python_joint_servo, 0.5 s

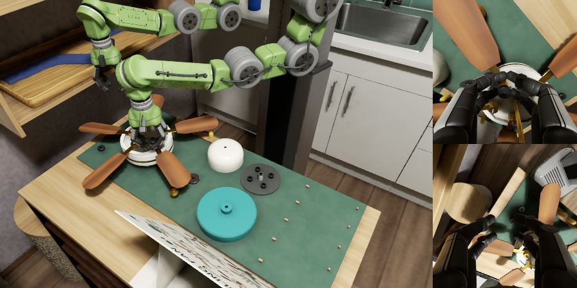R joints 4 2 86 24 121 147 -27, 554 -229 173, 0 1 -100, -81 59 0, 31, tips 19 -24 146, 18 23 147, -18 24 146, -18 -23 147. L joints -17 11 65 30 129 136 -65, 567 52 108, 0 0 -100, 86 -52 0, 0, tips 19 9 142, 18 -3 140, -18 -18 146, -18 16 146. Torso joints 734. Base. Camera 812 760 786, -41 -59 -69, -81 59 -3
right.servo_j([0.067, 0.041, 1.502, 0.421, 2.113, 2.564, -0.468])
right.gripper.move(0.031)
right.move_thumb(0.019, -0.024, 0.146)
right.move_index(0.018, 0.023, 0.147)
right.move_middle(-0.018, 0.024, 0.146)
right.move_ring(-0.018, -0.023, 0.147)
left.servo_j([-0.290, 0.190, 1.138, 0.531, 2.255, 2.365, -1.138])
left.gripper.move(0.000)
left.move_thumb(0.019, 0.009, 0.142)
left.move_index(0.018, -0.003, 0.140)
left.move_middle(-0.018, -0.018, 0.146)
left.move_ring(-0.018, 0.016, 0.146)
torso.move(0.734)
base.move(0.000, 0.000, 0.000)

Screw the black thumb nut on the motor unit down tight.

right.servo_j([0.067, 0.039, 1.490, 0.436, 2.108, 2.570, -0.472])
right.move_ring(-0.018, -0.023, 0.146)
left.servo_j([-0.295, 0.211, 1.180, 0.429, 2.299, 2.296, -1.446])
left.gripper.move(0.032)
left.move_thumb(0.019, 0.025, 0.146)
left.move_index(0.018, -0.025, 0.147)
left.move_middle(-0.018, -0.023, 0.146)
left.move_ring(-0.018, 0.024, 0.146)
torso.move(0.735)
